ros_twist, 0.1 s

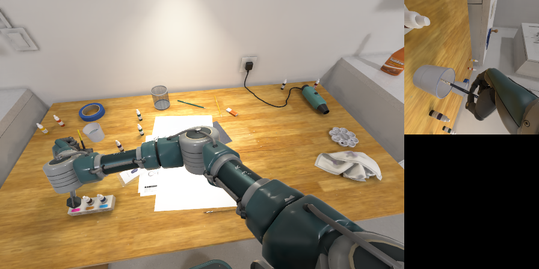R 586 262 113, 75 -32 -58, 38 92 -1, 0, tips 18 36 107, 19 53 109, 6 44 67, -10 41 60, -21 40 54. Base. Head -17 50. Camera 128 -23 614, 61 -19 -77, -29 -96 0

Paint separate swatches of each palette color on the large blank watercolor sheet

twist: {linear: {x: -0.039, y: -0.010, z: 0.001}, angular: {x: 0.00, y: 0.00, z: 0.00}}
gripper: {position: 0.000}
thumb: {thumb_x: 0.000, thumb_y: 0.000, thumb_z: 0.000}
index: {index_x: 0.000, index_y: 0.000, index_z: 0.000}
middle: {middle_x: 0.000, middle_y: 0.000, middle_z: 0.000}
ring: {ring_x: 0.000, ring_y: 0.000, ring_z: 0.000}
little: {little_x: 0.000, little_y: 0.000, little_z: 0.000}
cmd_vel: {linear: {x: 0.000, y: 0.000}, angular: {z: 0.00}}
head: {pan: 0.00, tilt: 0.00}
